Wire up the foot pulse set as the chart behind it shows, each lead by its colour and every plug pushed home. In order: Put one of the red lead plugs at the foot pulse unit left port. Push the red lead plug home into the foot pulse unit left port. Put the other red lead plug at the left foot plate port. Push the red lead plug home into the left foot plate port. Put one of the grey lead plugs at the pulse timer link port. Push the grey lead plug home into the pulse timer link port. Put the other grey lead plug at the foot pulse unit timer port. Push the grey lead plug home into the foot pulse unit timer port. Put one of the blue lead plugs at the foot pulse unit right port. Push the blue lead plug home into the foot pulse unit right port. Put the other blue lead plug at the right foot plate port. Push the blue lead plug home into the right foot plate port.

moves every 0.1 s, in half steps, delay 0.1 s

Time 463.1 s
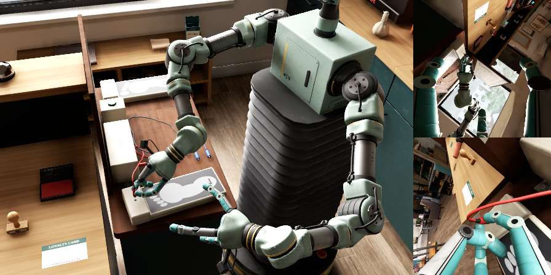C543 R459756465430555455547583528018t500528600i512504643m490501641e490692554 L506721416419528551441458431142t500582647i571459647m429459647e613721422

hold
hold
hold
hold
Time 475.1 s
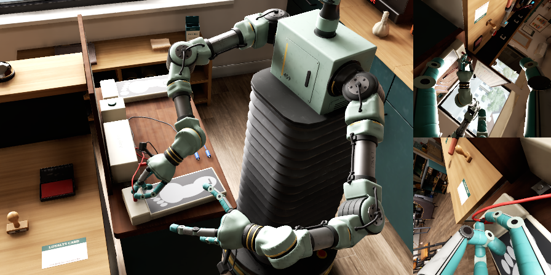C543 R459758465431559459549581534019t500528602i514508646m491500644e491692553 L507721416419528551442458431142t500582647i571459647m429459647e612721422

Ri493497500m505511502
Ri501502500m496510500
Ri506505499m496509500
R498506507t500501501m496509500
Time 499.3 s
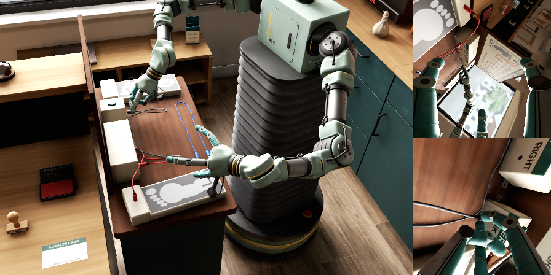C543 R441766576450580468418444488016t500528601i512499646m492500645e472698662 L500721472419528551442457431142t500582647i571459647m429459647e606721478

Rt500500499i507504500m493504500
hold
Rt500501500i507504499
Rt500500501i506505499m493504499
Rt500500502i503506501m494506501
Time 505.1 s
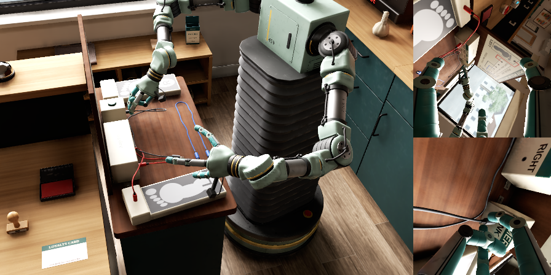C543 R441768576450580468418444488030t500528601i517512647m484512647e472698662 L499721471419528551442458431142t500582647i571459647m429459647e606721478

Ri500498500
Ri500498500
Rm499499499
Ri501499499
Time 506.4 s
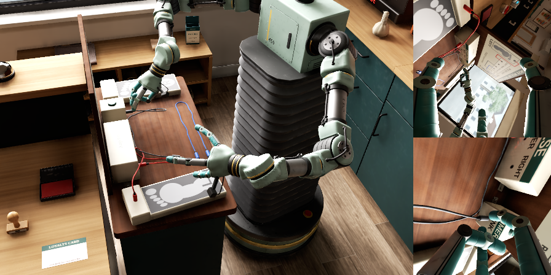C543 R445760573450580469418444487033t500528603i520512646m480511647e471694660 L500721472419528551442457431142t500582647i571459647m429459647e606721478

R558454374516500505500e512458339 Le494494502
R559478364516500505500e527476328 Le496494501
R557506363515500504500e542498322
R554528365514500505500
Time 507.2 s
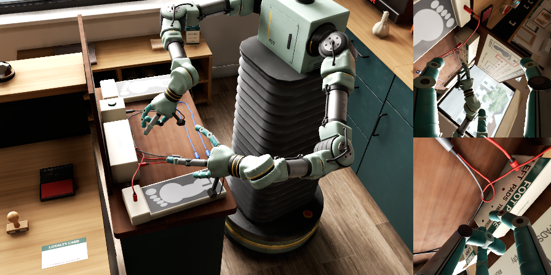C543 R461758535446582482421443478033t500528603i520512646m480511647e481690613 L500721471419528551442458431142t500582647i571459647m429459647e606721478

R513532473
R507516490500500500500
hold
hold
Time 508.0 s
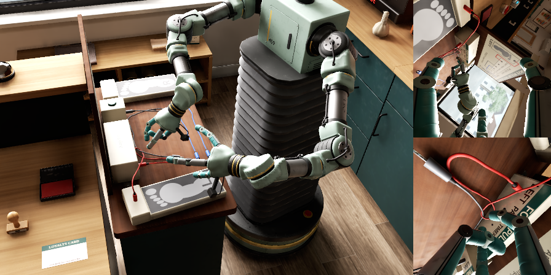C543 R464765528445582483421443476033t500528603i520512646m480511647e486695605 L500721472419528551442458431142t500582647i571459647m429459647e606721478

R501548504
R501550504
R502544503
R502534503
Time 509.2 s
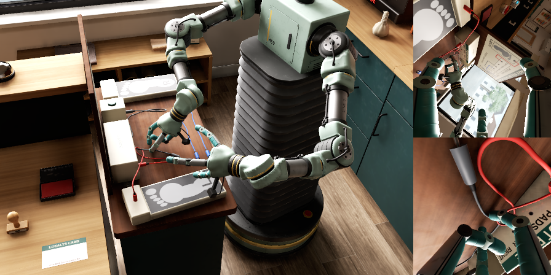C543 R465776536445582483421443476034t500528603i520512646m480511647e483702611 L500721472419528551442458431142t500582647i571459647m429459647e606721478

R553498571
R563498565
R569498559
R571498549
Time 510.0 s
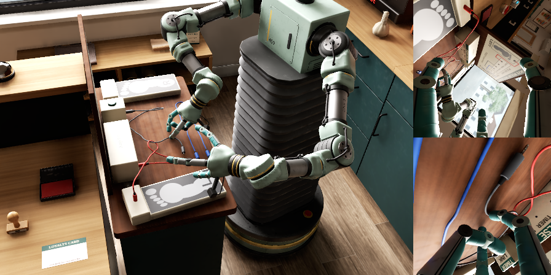C543 R482776554445582483421443476034t500528603i520512646m480511647e479700618 L500721472419528551442458431142t500582647i571459647m429459647e606721478

R519498508
R510498507
hold
hold
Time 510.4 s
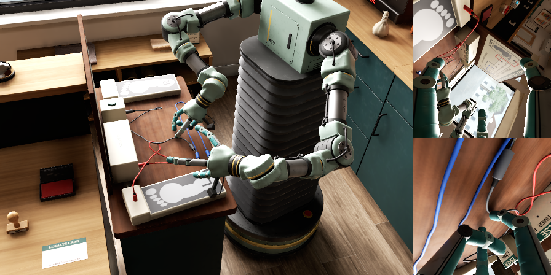C543 R486776555445582483421443476034t500528603i520512646m480511647e480700617 L500721472419528551442458431142t500582647i571459647m429459647e606721478

hold
R492498509
R483498518
R470498527
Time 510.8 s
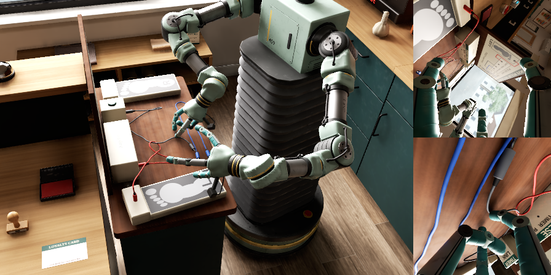C543 R486776555445582483421443476034t500528603i520512646m480511647e480700617 L500721472419528551442458431142t500582647i571459647m429459647e606721478

R465498533
R462498533
R465498531
R474498525
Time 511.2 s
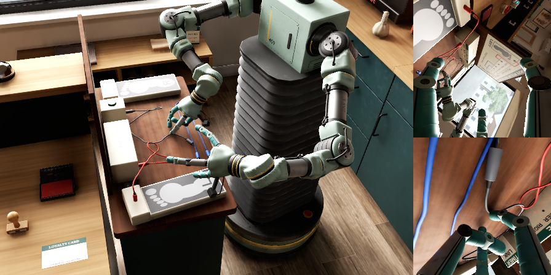C543 R481776560445582483421443476034t500528603i521512646m480511647e477700623 L500721472419528551442458431142t500582647i571459647m429459647e606721478

R482496519
R490488510
R496478501
R502458496
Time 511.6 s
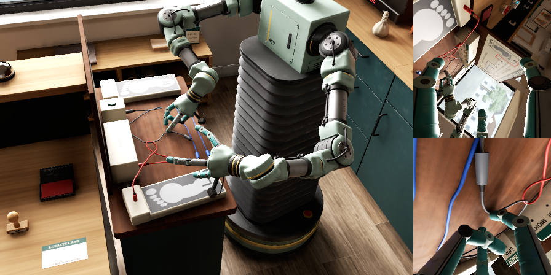C543 R478775562446582483421443476034t500528603i521512646m480511647e476700627 L500721472419528551442458431142t500582647i571459647m429459647e606721478

R508442491500496500500
R513434488500480500500
R516436485500462500500e490462523
R518446484498442501500e487474542
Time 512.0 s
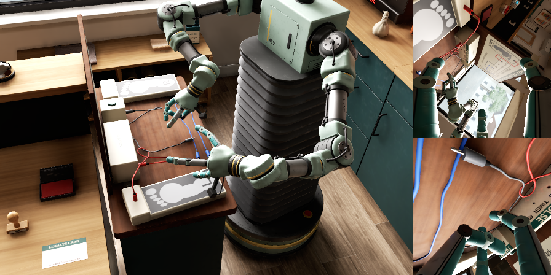C543 R479767560446582480423443472034t500528603i520512646m480511647e475694627 L500721472419528551442458431142t500582647i571459647m429459647e606721478

R518456484498430501500e483480560
R518464484498424501500
R516472485498422501500
R516478485498420501500
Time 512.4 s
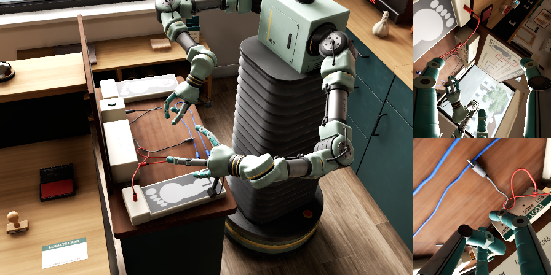C543 R482761557456582463437443447034t500528603i520512646m480511647e473690635 L500721472419528551442457431142t500582647i571459647m429459647e606721478

R515482484498420501500
R515486484497420500500
R514488485497420500500
R514494485497418500500e497476530
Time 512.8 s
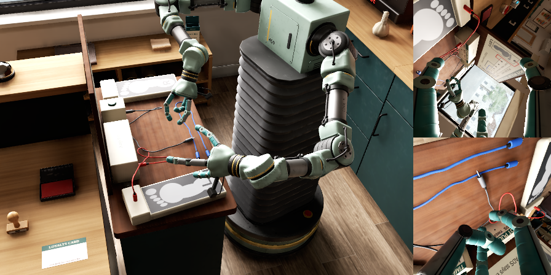C543 R484759554476582448465443426034t500528603i520512646m480511647e471690645 L500721472419528551442458431142t500582647i571459647m429459647e606721478

R512496486498418501500
R512498486497422502500
R510500487496428501500
R509500486496432501500
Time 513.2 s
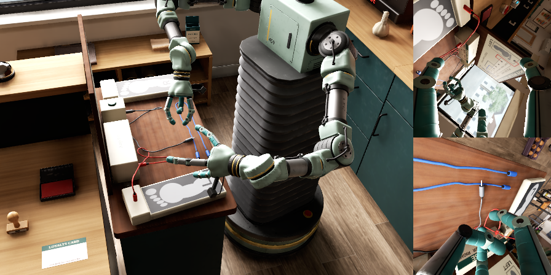C543 R487759551500582442499442418034t500528603i520512646m480511647e471685649 L500721472419528551442458431142t500582647i571459647m429459647e606721478

R508502487497436500500
R506504488496442501500
R508506491497454500500
R506506495497468500500
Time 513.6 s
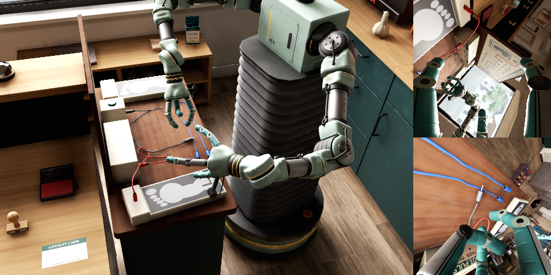C543 R488760549518581444525441423034t500528603i520512646m480511647e471683646 L500721472419528551442458431142t500582647i571459647m429459647e606721478

R506502498498482501500
hold
hold
R502498503500498500500
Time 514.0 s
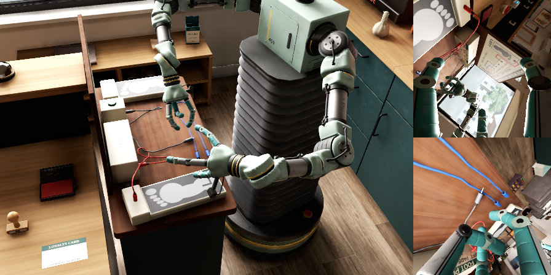C543 R489761548524581446533441426034t500528603i520512646m480511647e471686645 L500721472419528551442458431142t500582647i571459647m429459647e606721478

hold
hold
hold
hold
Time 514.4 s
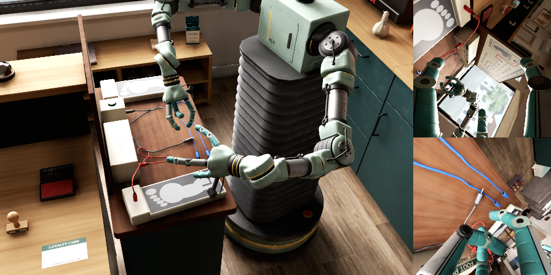C543 R489761548525581446534441427034t500528603i520512646m480511647e471687645 L500721472419528551442458431142t500582647i571459647m429459647e606721478

hold
R501496502501492504500
R501494502503480508500
R503492498504464512500
R504490495508450517500
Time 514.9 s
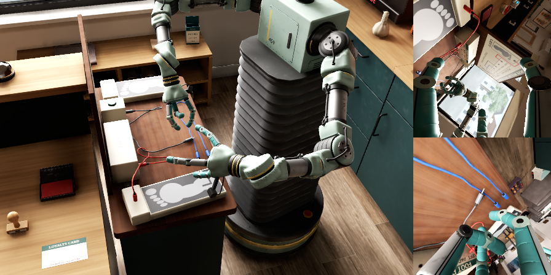C543 R489760548526582449539443428034t500528603i520512646m480511647e471687645 L500721472419528551442458431142t500582647i571459647m429459647e606721478

R505488494508438521500
R504488492510430523500
R507488492508426524500
R506488491508424524500
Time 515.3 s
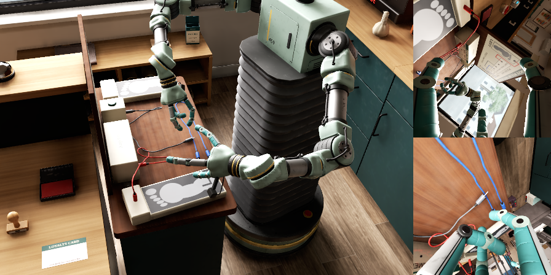C543 R490759547531587462566451443034t500528603i520512646m480511647e472688639 L500721472419528551442458431142t500582647i571459647m429459647e606721478

R507488492509424526500
R507488492511426524500e521484422
R507488492511426524500
R507490490509426526500
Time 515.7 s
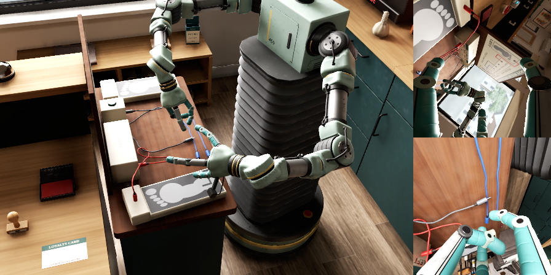C543 R491758546531593479589464473034t500528603i520512646m480511647e474687629 L500721472419528551442458431142t500582647i571459647m429459647e606721478

R508492491509424526500
R507494492509426526500
R508498494511430524500
R506500495510438523500
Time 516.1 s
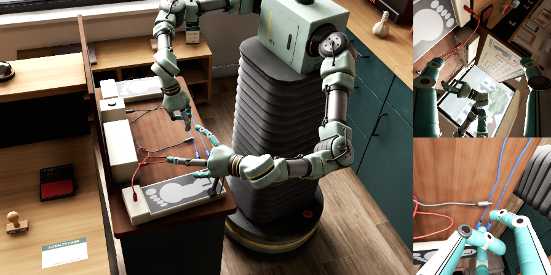C543 R491758545524597495597477509034t500528603i520512646m480511647e478685618 L500721472419528551442458431142t500582647i571459647m429459647e606721478

R506504495506450518500
R505508496504464512500
R503508500503478508500
hold
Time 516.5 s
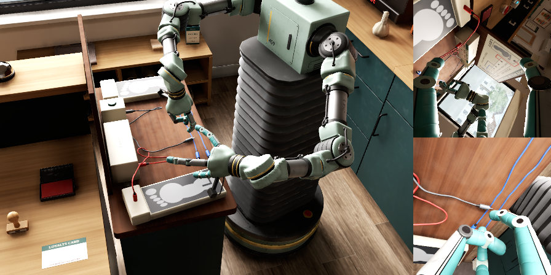C543 R492759544515599504593485534034t500528603i520512646m480511647e482684611 L500721472419528551442458431142t500582647i571459647m429459647e606721478

hold
hold
hold
R501498502501502494500
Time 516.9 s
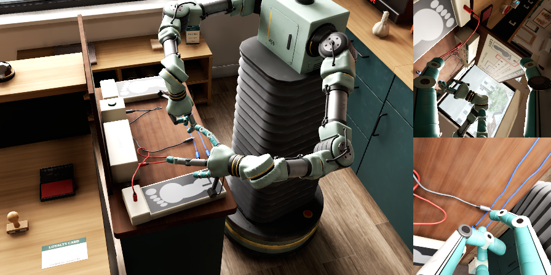C543 R492759544513599505592486537034t500528603i520512646m480511647e482685610 L500721472419528551442458431142t500582647i571459647m429459647e606721478

R501500502503502488500
R498504501506504478500
R498508501510506470500
R498514501514508465500
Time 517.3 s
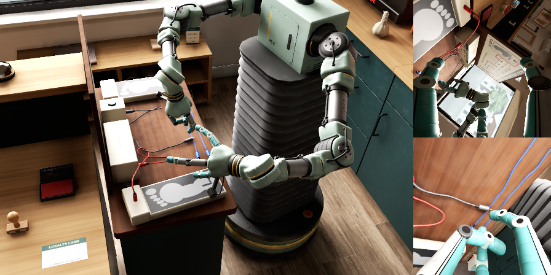C543 R492760543520598507591479535034t500528603i520512646m480511647e483686609 L500721472419528551442458431142t500582647i571459647m429459647e606721478

R498524501514508462500
R498538501512506469500
R500552503506504478500e537576463
R501558504503502488500e535574469
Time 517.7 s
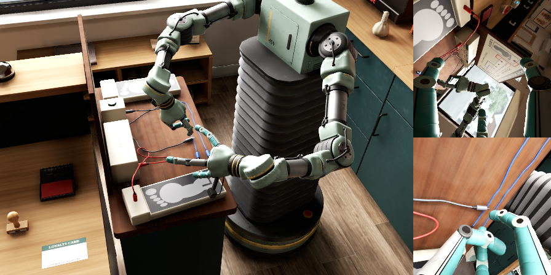C543 R492764543538591513587460530034t500528603i520512646m480511647e486693604 L500721472419528551442458431142t500582647i571459647m429459647e606721478

R502558506
R502550506
R502538503
R502522503
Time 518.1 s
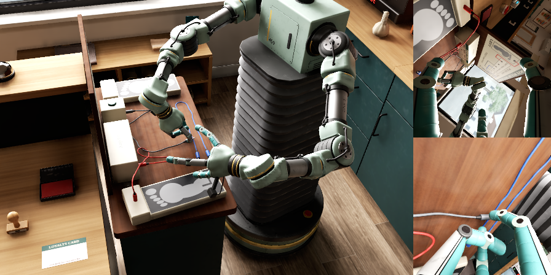C543 R492773543542590514585456529034t500528603i520512646m480511647e490703601 L500721472419528551442457431142t500582647i571459647m429459647e606721478

hold
hold
hold
hold
hold
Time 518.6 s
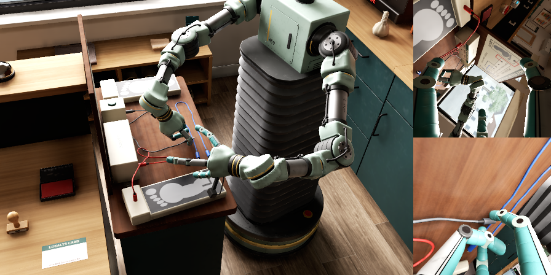C543 R492775543542590514585456529034t500528603i520512646m480511647e491705600 L500721472419528551442458431142t500582647i571459647m429459647e606721478

hold
R502496506
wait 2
R502496506
hold
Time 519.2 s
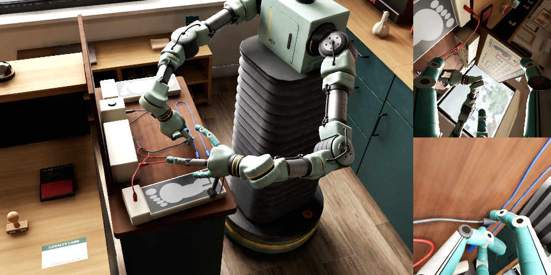C543 R492775543542590514585456529034t500528603i520512646m480511647e491705600 L500721472419528551442458431142t500582647i571459647m429459647e606721478

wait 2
Ri493496501m507496501
Ri486492494m514492493
Ri486492493m514492493
Ri486492492m514492492
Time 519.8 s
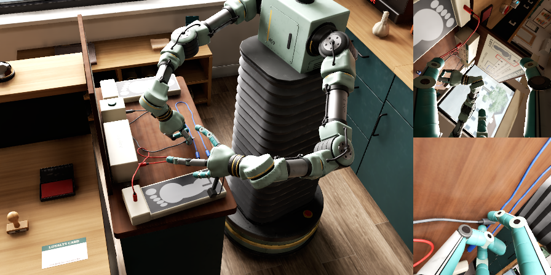C543 R492775543542590514585456529025t500528603i514508646m486508646e491705600 L500721472419528551442458431142t500582647i571459647m429459647e606721478

Ri486493491m514493491
Ri485495491m515496491
Ri485497491
Rt500500497i485498492m515499492
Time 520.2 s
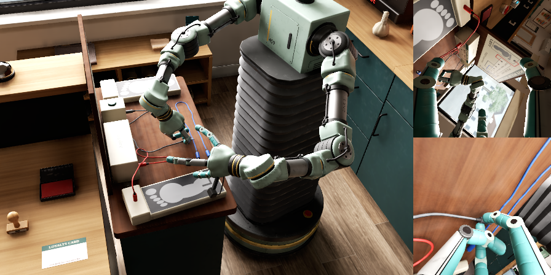C543 R492775543542590514585456529018t500528603i512503643m490501642e491705600 L500721472419528551442457431142t500582647i571459647m429459647e606721478

hold
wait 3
R504484505500506500500
R504470505501514502500
R502456506503530500500
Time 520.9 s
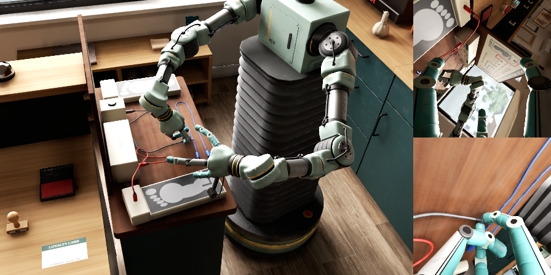C543 R492775544542590514585456528018t500528600i512503643m490501642e491705601 L500721472419528551442458431142t500582647i571459647m429459647e606721478

R502452506506546501500
R502454506508562501500
R502458506510570500500
R500462507510574500500
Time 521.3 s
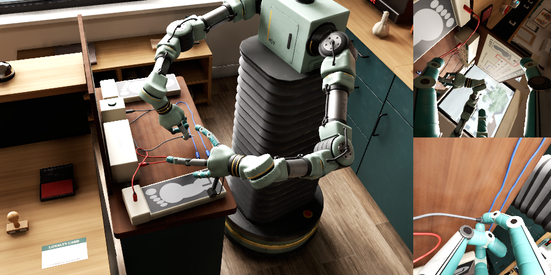C543 R492769544543590507589456509018t500528600i512503643m490501642e486701606 L500721472419528551442458431142t500582647i571459647m429459647e606721478

R500466507509576498500e467470549
R499470506510576497500
R499474506509576496500
R498476504509576496500
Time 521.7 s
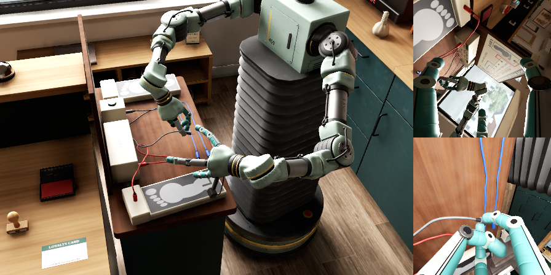C543 R492764544543590494585457471018t500528600i512503643m490501642e480696615 L500721472419528551442458431142t500582647i571459647m429459647e606721478

R496480505508576494500
R495482504508576494500
R494484505507576492500e484470542
R492486503507576492500e486470535
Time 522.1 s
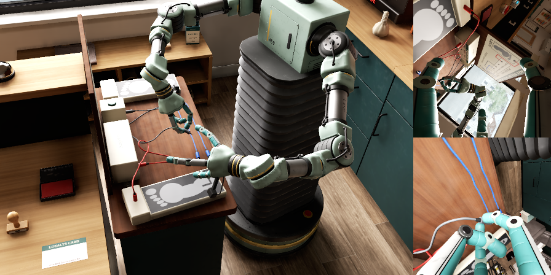C543 R491761543541589481565457437018t500528600i512503643m490501642e476692623 L500721472419528551442458431142t500582647i571459647m429459647e606721478

R492486503506576491500
R492488503504576492500
R491490502503576490500
R490492503503576490500
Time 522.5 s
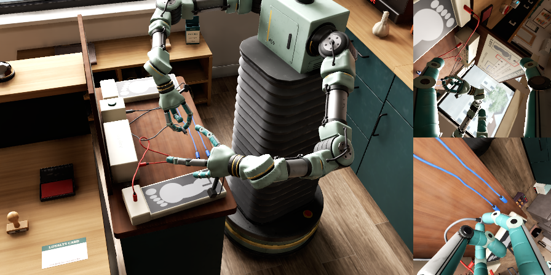C543 R489759543534589469533458415018t500528600i512503643m490501642e474687629 L500721472419528551442458431142t500582647i571459647m429459647e606721478

R488494501502576489500
R487496500502576489500e500454507
R486496498500576490500e503450498
R484498499498576491500e507444490
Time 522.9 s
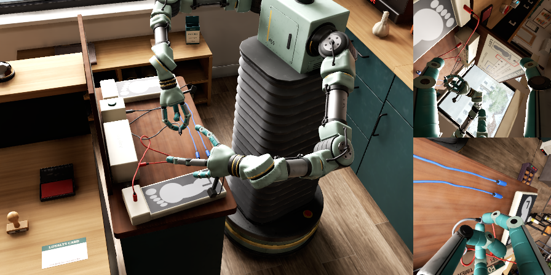C543 R487758542524588458494459409018t500528600i512503643m490501642e473681633 L500721472419528551442457431142t500582647i571459647m429459647e606721478

R484500499497576490500e508456487
R482502499497576490500e506474488
R479502498494576489500e502494493
R476504495496576491500e501506492
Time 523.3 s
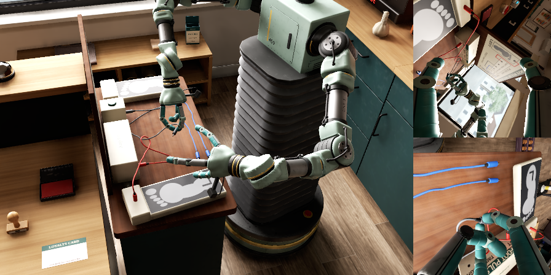C543 R484759541509587451456459420018t500528600i512503643m490501642e474673632 L500721472419528551442458431142t500582647i571459647m429459647e606721478

R474506495494578492500e502512486
R470508493492578493500
R467510489491578492500
R460512487490576493500
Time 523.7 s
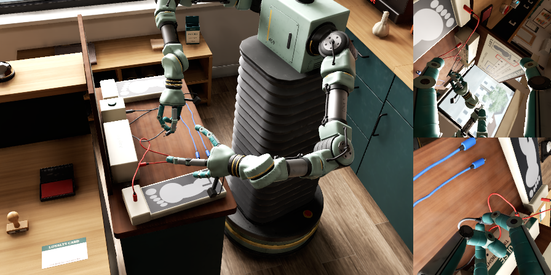C543 R479760540493586449427461445018t500528600i512503643m490501642e474674631 L500721472419528551442458431142t500582647i571459647m429459647e606721478

R452516486491574494500
R437522482492562496500
R426526481493548498500
R424526479
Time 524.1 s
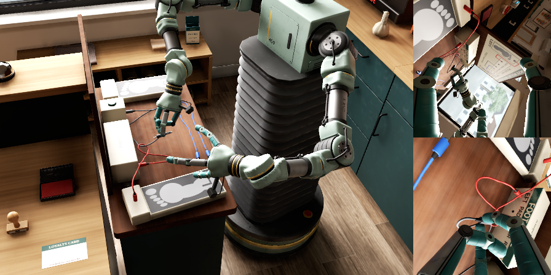C543 R472763538476584451410462479018t500528600i512503643m490501642e475679628 L500721472419528551442458431142t500582647i571459647m429459647e606721478

R432520483
R454512489
Re505508484
hold
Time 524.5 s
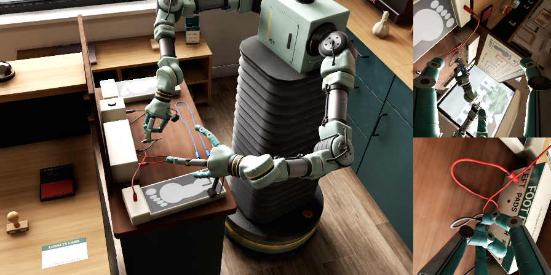C543 R460767534471583453408462491018t500528600i512503643m490501642e476684625 L500721472419528551442458431142t500582647i571459647m429459647e606721478

hold
hold
R501498504500502500500
hold
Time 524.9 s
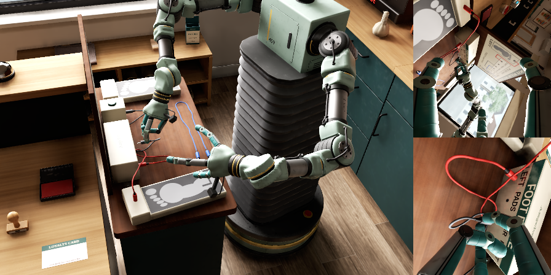C543 R459767534470583453408462491018t500528600i512503643m490501642e476684624 L500721472419528551442457431142t500582647i571459647m429459647e606721478

hold
hold
R498496501498498504500
R496496498498496507500
R492496496498496507500
